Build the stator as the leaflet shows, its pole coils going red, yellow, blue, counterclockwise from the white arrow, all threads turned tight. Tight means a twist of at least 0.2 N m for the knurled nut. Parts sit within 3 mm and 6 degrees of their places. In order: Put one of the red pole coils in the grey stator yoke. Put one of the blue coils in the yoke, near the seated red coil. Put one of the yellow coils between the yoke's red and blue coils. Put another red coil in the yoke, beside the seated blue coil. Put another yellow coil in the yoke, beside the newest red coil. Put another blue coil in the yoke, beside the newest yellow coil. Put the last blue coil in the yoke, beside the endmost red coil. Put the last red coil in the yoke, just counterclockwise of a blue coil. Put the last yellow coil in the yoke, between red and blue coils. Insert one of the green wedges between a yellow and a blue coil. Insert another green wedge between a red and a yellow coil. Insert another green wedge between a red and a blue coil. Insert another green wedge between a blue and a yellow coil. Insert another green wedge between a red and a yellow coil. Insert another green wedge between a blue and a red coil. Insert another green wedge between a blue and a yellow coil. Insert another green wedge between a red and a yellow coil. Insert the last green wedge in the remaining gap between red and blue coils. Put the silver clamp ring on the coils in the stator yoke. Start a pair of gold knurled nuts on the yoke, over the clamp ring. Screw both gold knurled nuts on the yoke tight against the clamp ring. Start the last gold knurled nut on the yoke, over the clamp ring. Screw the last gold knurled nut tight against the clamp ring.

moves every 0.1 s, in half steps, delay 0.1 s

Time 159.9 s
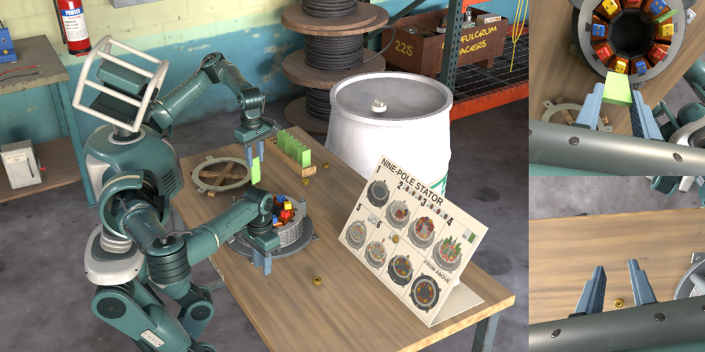C532 R482752537500600500442500581030e436692478 L479727633500600501427501431033e450673698

L481542398499494502500e536504415
L487538429e525508439
L493532459498498499500
L498518483
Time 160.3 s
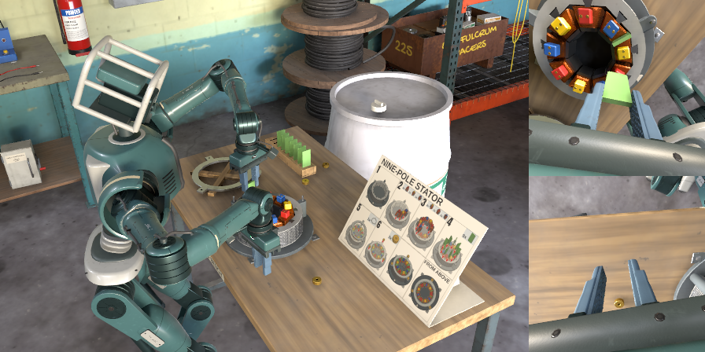C532 R482752537500600500442500581030e436692478 L475735609499600502431501428033e458673680

hold
hold
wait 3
L499502502
hold
